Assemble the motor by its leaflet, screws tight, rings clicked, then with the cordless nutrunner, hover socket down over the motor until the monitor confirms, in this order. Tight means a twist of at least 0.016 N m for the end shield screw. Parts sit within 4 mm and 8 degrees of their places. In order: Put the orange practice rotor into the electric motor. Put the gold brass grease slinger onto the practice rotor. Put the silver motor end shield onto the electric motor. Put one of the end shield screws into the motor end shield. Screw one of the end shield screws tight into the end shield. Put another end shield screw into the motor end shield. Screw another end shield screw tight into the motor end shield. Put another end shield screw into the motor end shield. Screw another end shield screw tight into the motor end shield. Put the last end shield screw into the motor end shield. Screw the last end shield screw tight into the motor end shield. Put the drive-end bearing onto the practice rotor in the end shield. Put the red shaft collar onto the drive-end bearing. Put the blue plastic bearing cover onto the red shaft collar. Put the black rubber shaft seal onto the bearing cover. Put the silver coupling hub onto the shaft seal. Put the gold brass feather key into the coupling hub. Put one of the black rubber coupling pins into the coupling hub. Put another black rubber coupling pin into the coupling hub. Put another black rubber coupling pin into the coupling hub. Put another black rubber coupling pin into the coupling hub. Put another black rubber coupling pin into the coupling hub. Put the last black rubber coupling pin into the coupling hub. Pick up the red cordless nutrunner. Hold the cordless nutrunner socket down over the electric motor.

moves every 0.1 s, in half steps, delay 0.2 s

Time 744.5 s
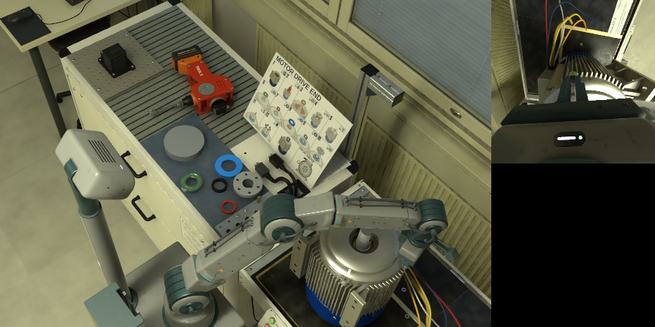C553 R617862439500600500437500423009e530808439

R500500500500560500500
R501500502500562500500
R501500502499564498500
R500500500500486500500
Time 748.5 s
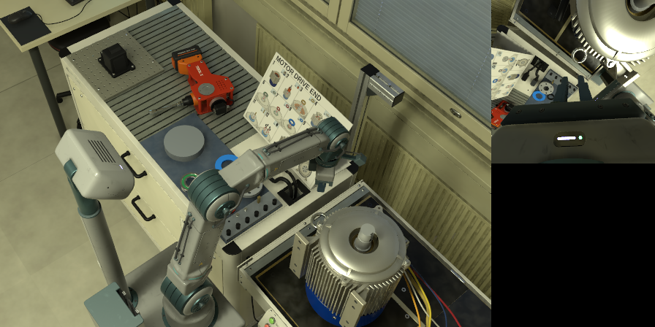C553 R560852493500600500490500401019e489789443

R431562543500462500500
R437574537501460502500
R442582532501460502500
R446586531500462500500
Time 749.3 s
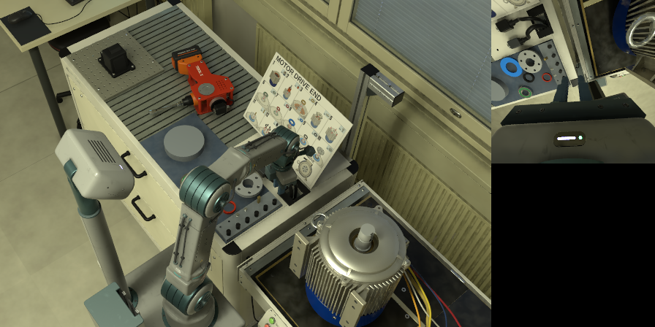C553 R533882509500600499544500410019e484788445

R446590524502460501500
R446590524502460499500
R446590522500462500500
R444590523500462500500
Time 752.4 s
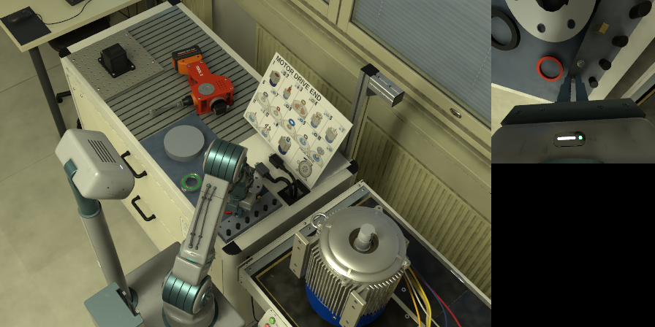C553 R503940522500600499592500460009e495806480

hold
R500484500
R502466499
R509446496
R521434492
R540422485
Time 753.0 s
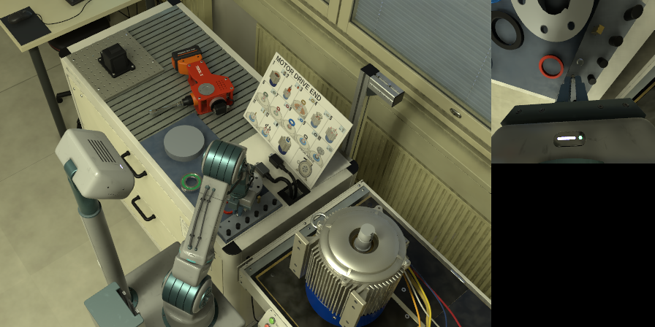C553 R504936521500600499592500460009e494804477

R556416477
R565410473
R568408474
R570408473
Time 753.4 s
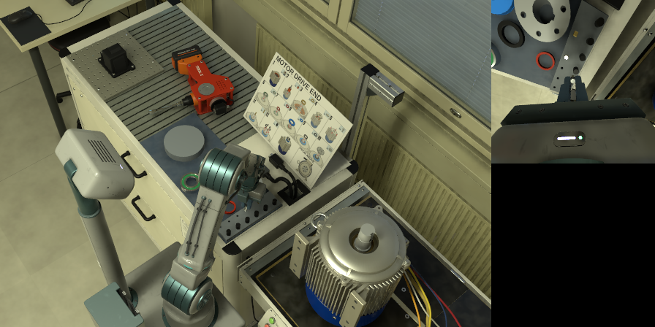C553 R513919518500600500592500460009e493797465

R570410473
R571410471
R571408471
R570408473499500498500
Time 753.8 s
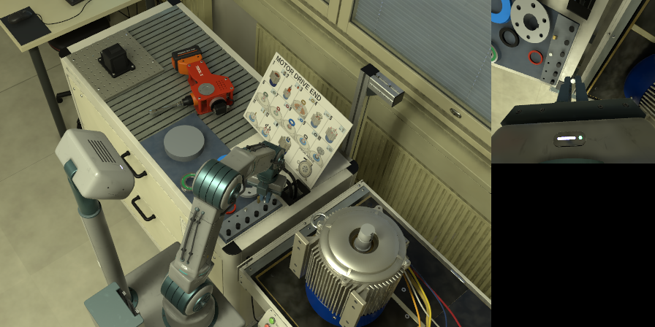C553 R527900512499600500592500460009e491791452

R570410473
R569410472
R571410471
R573412470
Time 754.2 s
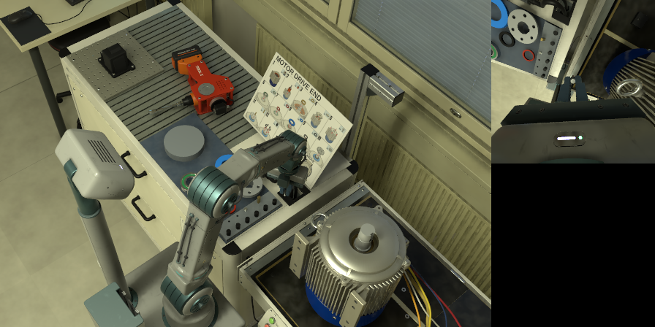C553 R541881507500600500592500460009e489789446

R579418469
R585428467
R592438463
R599452461
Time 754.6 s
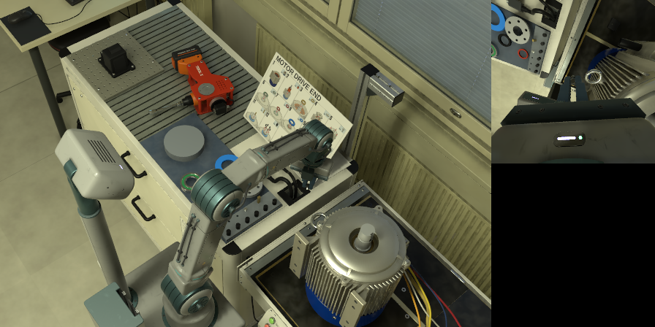C553 R557863500500600500592500460009e491789444

R603462460
R607474457
R609484457
R611490456
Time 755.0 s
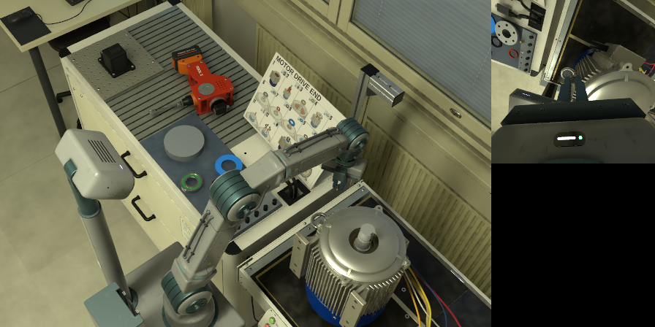C553 R577853492500600500592500460009e501793446

R607494457
R582500466
R554508478
R525510491
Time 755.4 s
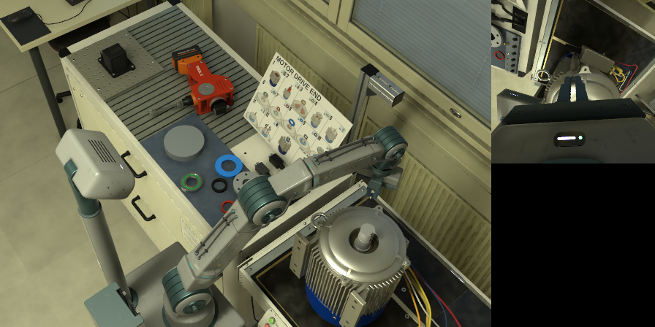C553 R599851484500600500592500460009e518801448

R508510498
R500508500
hold
hold
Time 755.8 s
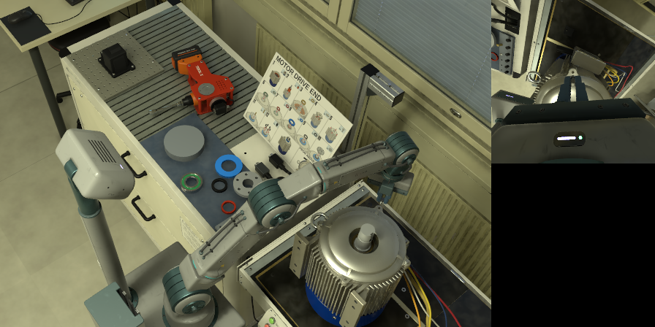C553 R604853482500600500592500460009e524806448

R500500500
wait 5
R500510500
R499520498
R499526498
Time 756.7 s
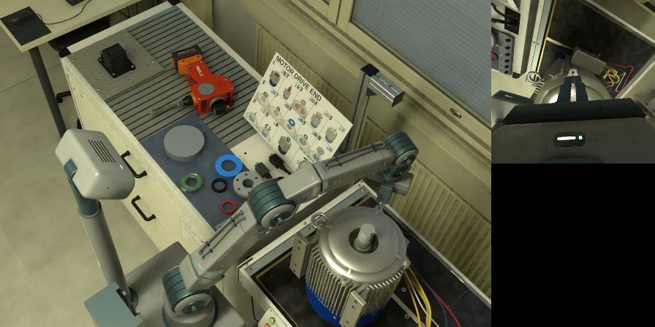C553 R604853482500600500592500460009e524805448

R499524498
R500520500
R500512500
R500508500
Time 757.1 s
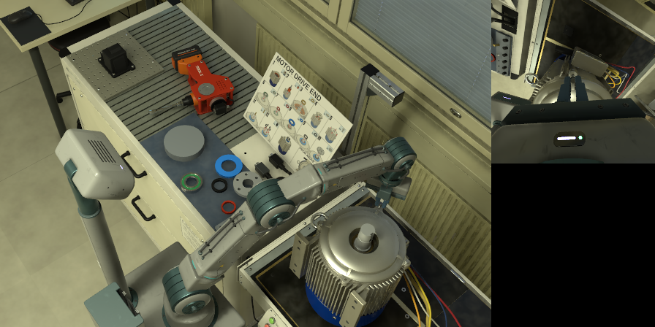C553 R604858482500600500592500460009e523805448

hold
hold
hold
R500506500
R500510500500508500500
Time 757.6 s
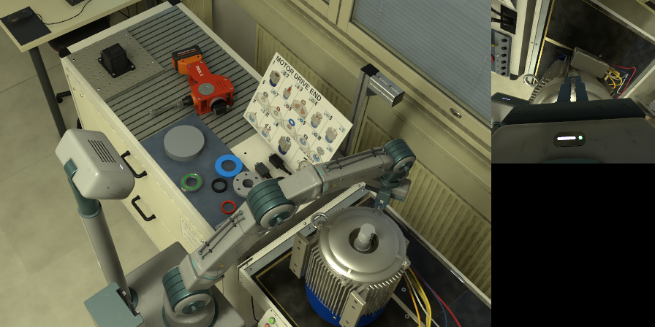C553 R604859482500600500592500460009e523805448

R500508500500542500500
R500504500500580500500
R500504500501600502500
R500504500501606502500
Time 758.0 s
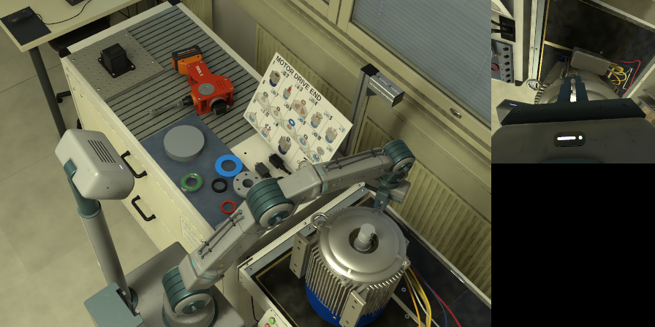C553 R604860482501600500582499443009e523805448

R500504500500606500500
R500504500500606500500
R500504500500606500500
R500504500500606500500
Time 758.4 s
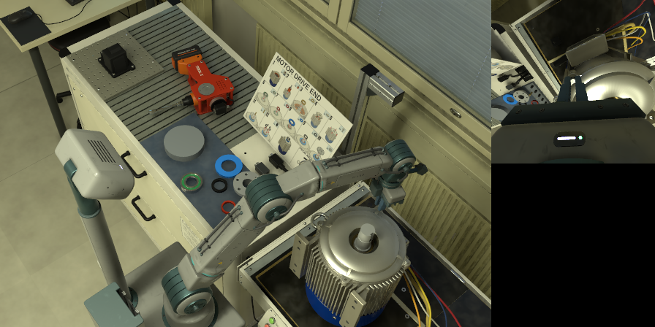C553 R604860482500600500522500403009e522805452

R500504500499606498500
R500504500499606498500
R500504500500608500500
R499504498500608500500
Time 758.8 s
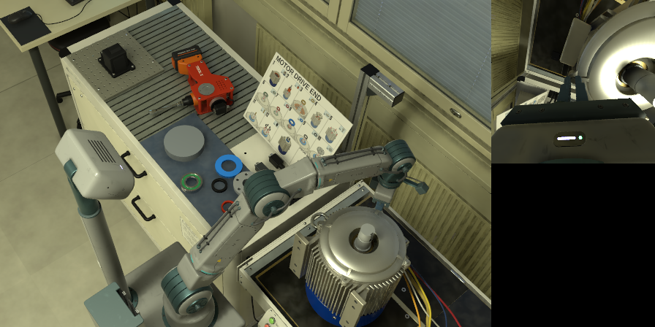C553 R604860482500600500450500414009e521806455

R499504498500606500500
R499504498499606498500
R499504498500606500500
R499504498500606500500
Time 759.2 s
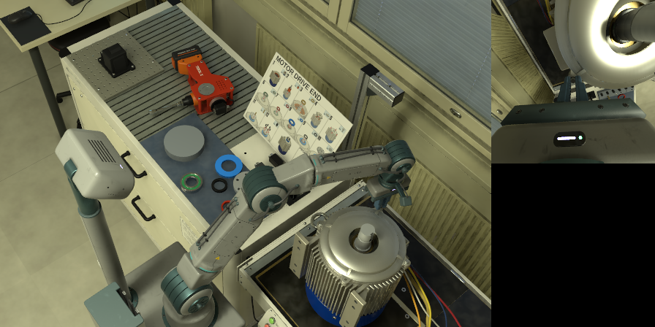C553 R604860482500600501404500472009e520806458

R499502498498606501500
R499502498498600499500
R498502499499566498500
hold
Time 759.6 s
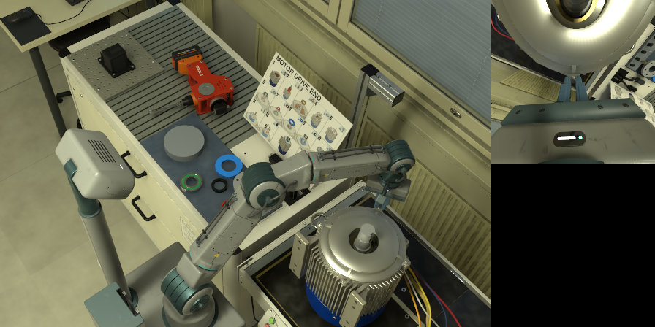C553 R604860482500600501410500545009e519807462

hold
hold
R500500500500500500500
hold
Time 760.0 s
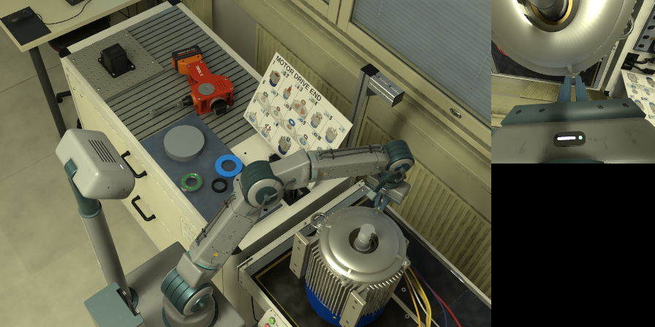C553 R604861482501600501421500561009e518807463

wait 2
R498502499498454501510
R498502499499408502507
R499502498499384502500
R502500499500384500500
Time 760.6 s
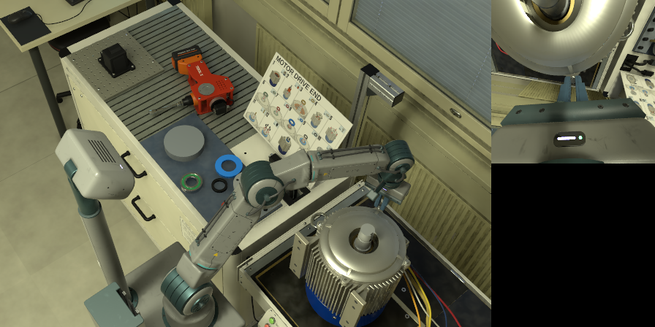C553 R604861482501600500415500552017e518807463

R500500500500384500500
R498498501501384502500
R500500500501382502500
R500500500501382502500
